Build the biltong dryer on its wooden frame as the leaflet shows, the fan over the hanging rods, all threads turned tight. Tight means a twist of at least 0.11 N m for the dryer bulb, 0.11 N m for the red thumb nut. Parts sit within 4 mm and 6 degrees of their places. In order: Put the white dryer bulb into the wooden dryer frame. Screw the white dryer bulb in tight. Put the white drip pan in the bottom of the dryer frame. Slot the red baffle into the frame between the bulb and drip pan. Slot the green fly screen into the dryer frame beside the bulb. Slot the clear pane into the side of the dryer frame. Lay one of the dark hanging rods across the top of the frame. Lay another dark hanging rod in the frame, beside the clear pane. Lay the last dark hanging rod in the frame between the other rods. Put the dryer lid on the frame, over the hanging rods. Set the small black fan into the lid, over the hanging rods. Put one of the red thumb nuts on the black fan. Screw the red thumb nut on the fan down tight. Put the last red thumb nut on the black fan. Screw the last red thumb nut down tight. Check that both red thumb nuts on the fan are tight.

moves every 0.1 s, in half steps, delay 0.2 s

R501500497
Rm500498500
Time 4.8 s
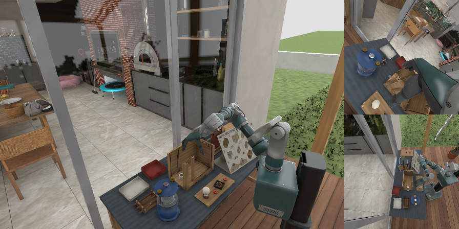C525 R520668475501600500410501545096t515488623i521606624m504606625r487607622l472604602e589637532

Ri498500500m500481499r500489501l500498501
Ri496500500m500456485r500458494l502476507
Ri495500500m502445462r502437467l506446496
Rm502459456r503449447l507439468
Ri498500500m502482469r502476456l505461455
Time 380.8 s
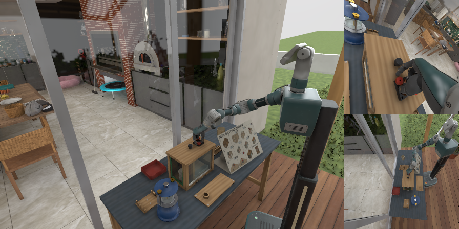C525 R537697539502600500400502503006t500531624i531558626m507545570r490542562l479541556e627655589

Rt509507500i494492498
Rt508505500
Ri495494498
Rt509505499i495494497
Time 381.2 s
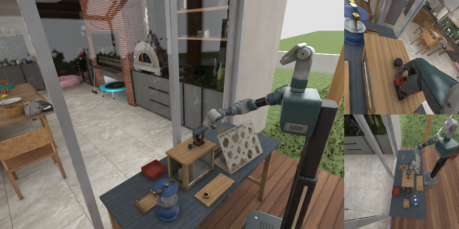C525 R537697539502600500400502503003t504533625i527557626m507545570r490542562l479541556e627655589

Rt509505498i494494497
Rt510506498i494493497
Rt510507498i494493497
Rt509508498i495492497
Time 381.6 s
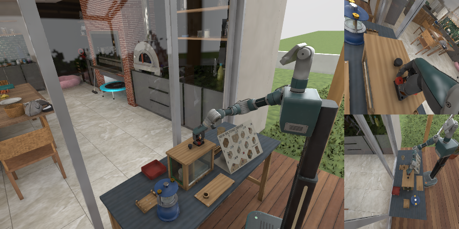C525 R537697539502600500400502503008t508530625i522560626m507545570r490542562l479541556e627655589

Rt508509497i496491497
Rt504500500i497501500
Rt502497500i499503500
Rt501496500i500505500
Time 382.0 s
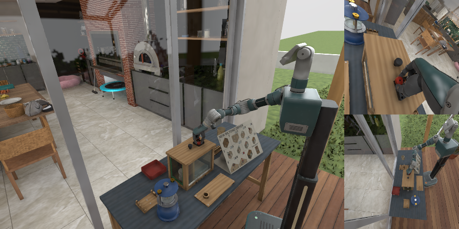C525 R537697539502600500400502503011t515527625i515562626m507545570r490542562l479541556e627655589

Rt499496499i502504499
Rt493499500i507501500
Rt487503500i512497500
Rt485507500i513494500
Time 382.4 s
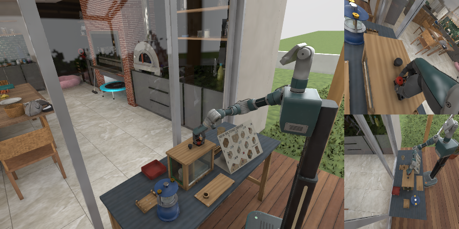C525 R537697539502600500400502503017t513523624i518566625m507545570r490542562l479541556e627655589

Rt491508500i509493500
Rt499509499i501492499
Rt506510499i495490498
Rt508510499i493489497
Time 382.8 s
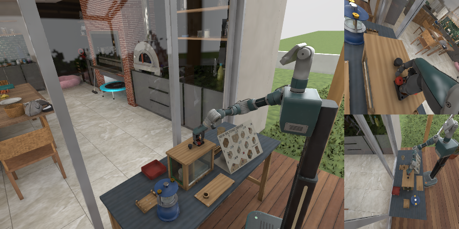C525 R537697539502600500400502503005t500531625i531558626m507545570r490542562l479541556e627655589

Rt508505500i495493498
Rt508505500
Rt509505499i495494497
Rt510505498i495494497
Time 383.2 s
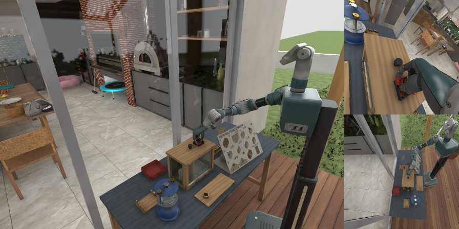C525 R537697539502600500400502503003t503533625i527557626m507545570r490542562l479541556e627655589

Rt511505498i494494497
Rt511506498i494493497
Rt510508498i494492497
Rt509509497i495491497
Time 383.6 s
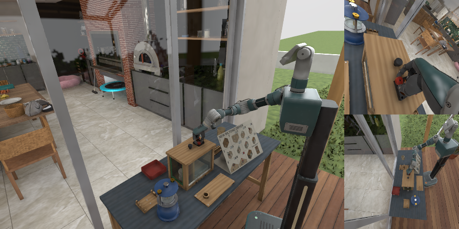C525 R537697539502600500400502503009t508529624i522560626m507545570r490542562l479541556e627655589

Rt508510497
Rt503499500i498501500
Rt502496500i500504500
Rt500496500i500505500
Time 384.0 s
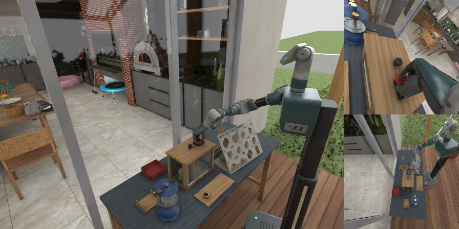C525 R537697539502600500400502503013t515526624i515563626m507545570r490542562l479541556e627655589

Rt496498500i505503500
R501500497t489501500i510499500
Rt486505500i514495500
Rt488507500i512493500
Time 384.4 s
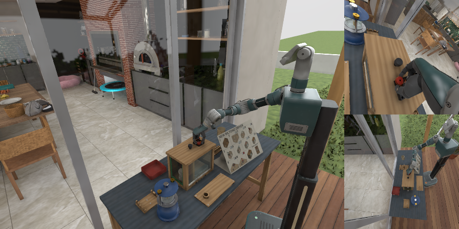C525 R537697539502600500400502503016t508524625i523565626m507545570r490542562l479541556e627655589

Rt496508499i505492499
Rt503510499i497490498
Rt508511499i493489497
Rt509506500i494492498
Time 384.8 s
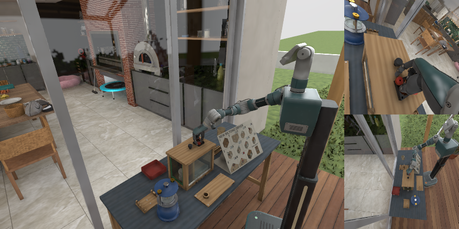C525 R537697539502600500400502503003t501533624i530556625m507545570r490542562l479541556e627655589

Ri495493498
Rt509505499i495493497
Rt509506499i495493497
Rt510506498i494493497
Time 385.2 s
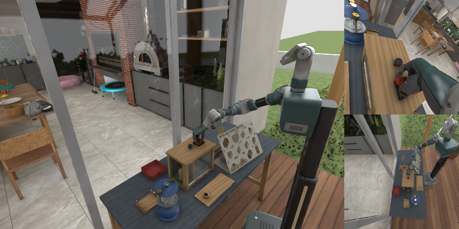C525 R537697539502600500400502503005t505531625i527558626m507545570r490542562l479541556e627655589

Rt510507498i494493497
Rt510508498i494492497
Rt509509498i495491497
Rt507509497i496491497
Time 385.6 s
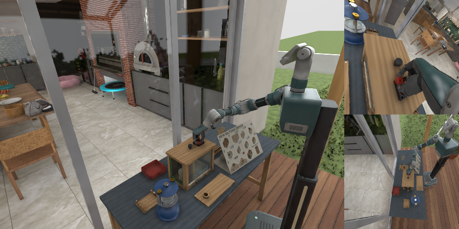C525 R537697539502600500400502503009t511529625i521561626m507545570r490542562l479541556e627655589

Rt503499499i497501499
Rt501497499i498503499
Rt500495500i499505500
Rt497497500i502503500
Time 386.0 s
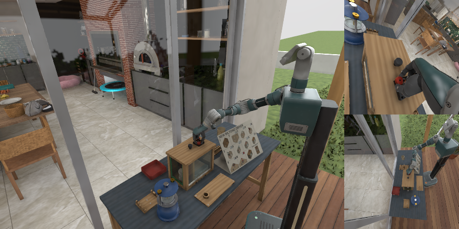C525 R537697539502600500400502503014t515526624i515564625m507545570r490542562l479541556e627655589

Rt492499500i508501500
Rt487504500i513496500
Rt487507500i513494500
Rt492508500i507493500
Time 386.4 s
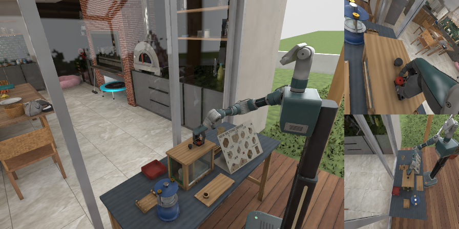C525 R537697539502600500400502503014t505525624i526564626m507545570r490542562l479541556e627655589

Rt500509500i500492499
Rt507510499i495490498
Rt508510499i494490497
Rt508505500i495493498
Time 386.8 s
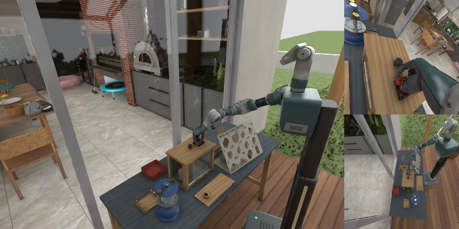C525 R537697539502600500400502503001t502534624i528556626m507545570r490542562l479541556e627655589

Rt508504500
Rt509504499i495494497
Rt510505498i495494497
Rt510505498i494494497
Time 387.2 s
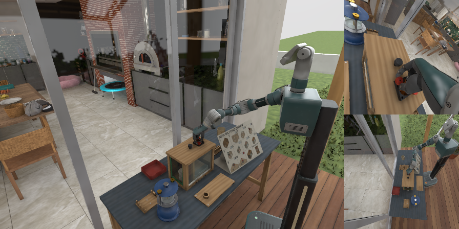C525 R537697539502600500400502503005t505532625i526558626m507545570r490542562l479541556e627655589

Rt510507498i494493497
Rt510508498i494492497
Rt509509497
Ri498491497
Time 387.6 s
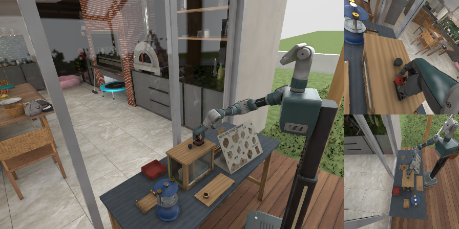C525 R537697539502600500400502503010t512528625i518561626m507545570r490542562l479541556e627655589

Rt502498500i498502500
Rt501495500i499505500
Rt500496500i501505500
Rt495498500i506502500
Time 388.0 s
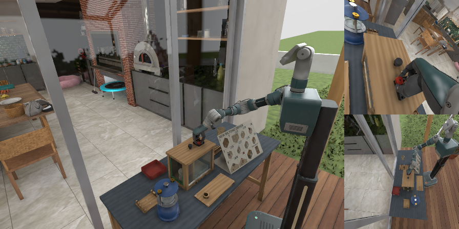C525 R537697539502600500400502503014t515526624i515563626m507545570r490542562l479541556e627655589

Rt488502500i511498500
Rt485506500i513494500
Rt489508500i509493500
Rt498509499i503492499
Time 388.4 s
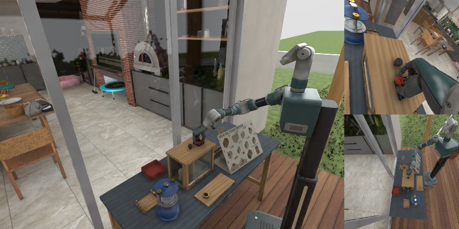C525 R537697539502600500400502503012t502527625i528562626m507545570r490542562l479541556e627655589

Rt505510499i497491498
Rt508510499i494490497
Rt509505500
Ri495493498
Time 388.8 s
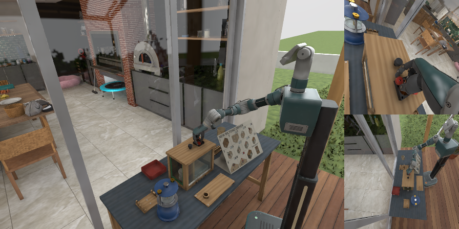C525 R537697539502600500400502503002t502534624i528556625m507545570r490542562l479541556e627655589

Rt509505499i495494498
Ri494494497
Rt510506498i494493497
Rt511506498i494493497
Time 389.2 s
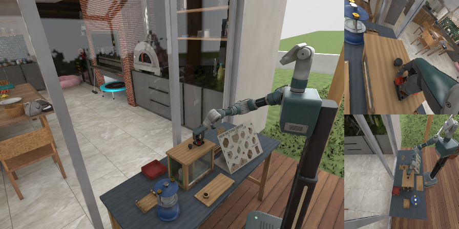C525 R537697539502600500400502503006t505531624i524559626m507545570r490542562l479541556e627655589

Rt511507498i495492497
Rt510509498i495492497
Rt509510497
Rt504500500i498501500
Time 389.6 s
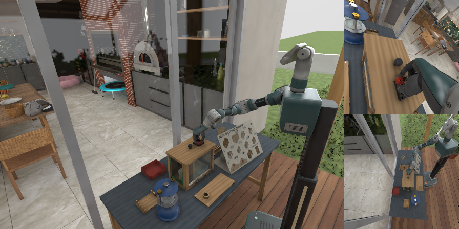C525 R537697539502600500400502503011t512528625i518561626m507545570r490542562l479541556e627655589

Rt502496500i499504500
Rt500496500i500504500
Rt497497500i504503500
Rt490500500i509500500
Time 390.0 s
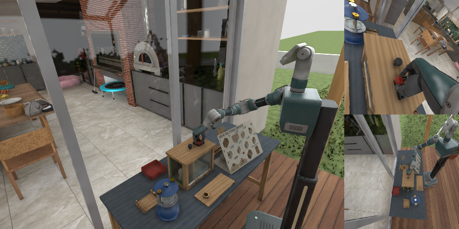C525 R537697539502600500400502503016t515524625i516565626m507545570r490542562l479541556e627655589

Rt486505500i513496500
Rt487507500i512493500
Rt494508499i506492499
Rt502509499i499491498
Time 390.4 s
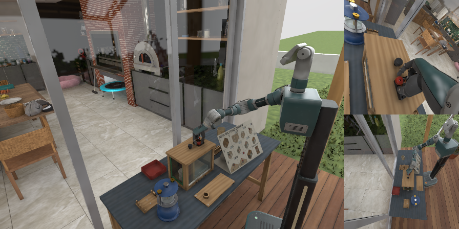C525 R537697539502600500400502503010t500528625i530561626m507545570r490542562l479541556e627655589

Rt507511499i494489498
Rt509507500
Ri495493498
Rt509505499i495493497
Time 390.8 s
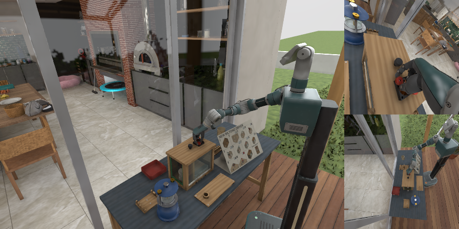C525 R537697539502600500400502503002t502534624i529556626m507545570r490542562l479541556e627655589

Rt509505499i494493497
Rt510505498i493493496
Rt511506498
Rt511507498i494492497
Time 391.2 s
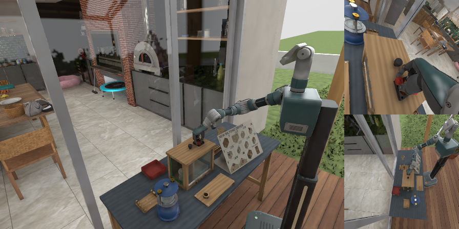C525 R537697539502600500400502503007t505531625i525559626m507545570r490542562l479541556e627655589

Rt510508498i495492497
Rt509509497i496491497
Rt505499500i497500500
Rt504497500i498503500
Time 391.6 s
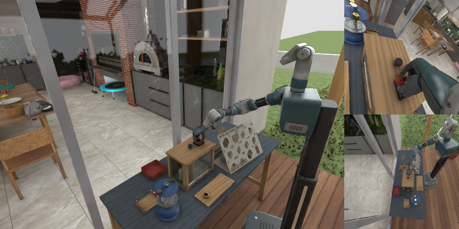C525 R537697539502600500400502503010t512528624i517562626m507545570r490542562l479541556e627655589

Rt504495500i499505500
Rt500497500i501503500
Rt493499500i507501500
Rt487503500i512497500
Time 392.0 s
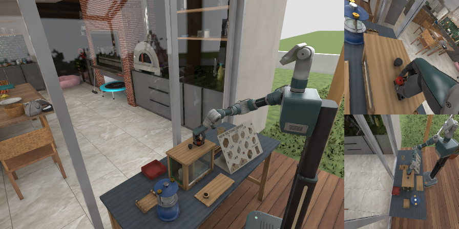C525 R537697539502600500400502503017t514523624i516566626m507545570r490542562l479541556e627655589

Rt486507500i513494500
Rt491508499i508493499
Rt499509500i501492499
Rt506510500i496490498
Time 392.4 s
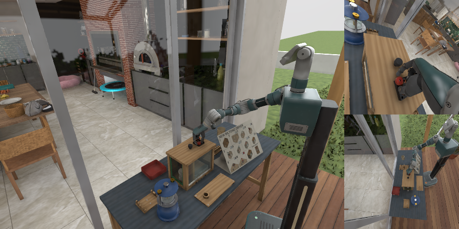C525 R537697539502600500400502503009t500529624i530561626m507545570r490542562l479541556e627655589

Rt508510499i494489497
Rt509506500i495492498
Rt509505499
Ri495493497
Rt510505499i494493497
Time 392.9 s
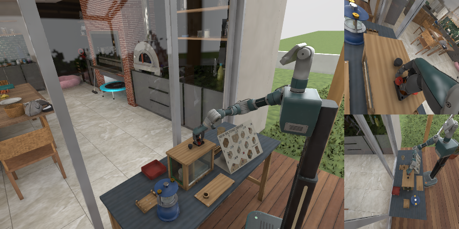C525 R537697539502600500400502503003t503533624i528557626m507545570r490542562l479541556e627655589

Rt511505498i493493496
Rt512505498i493493496
Rt513506498i494493497
Rt513507498i495492497
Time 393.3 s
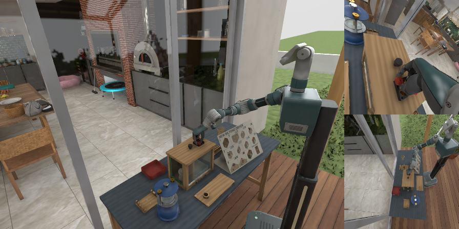C525 R537698539502600500400502503006t505532623i521560626m507545570r490542562l479541556e627655589

hold
Rt509505499i499493498
Rt508499500i500500499
Rt508494501i500506500
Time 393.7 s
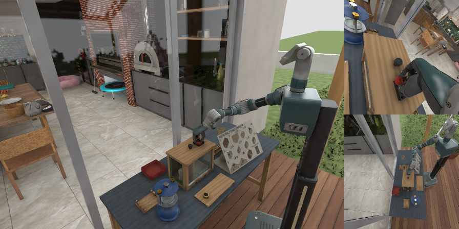C525 R537698539502600500400502503008t508530623i516560625m507545570r490542562l479541556e627655589

Rt507494501
hold
hold
hold
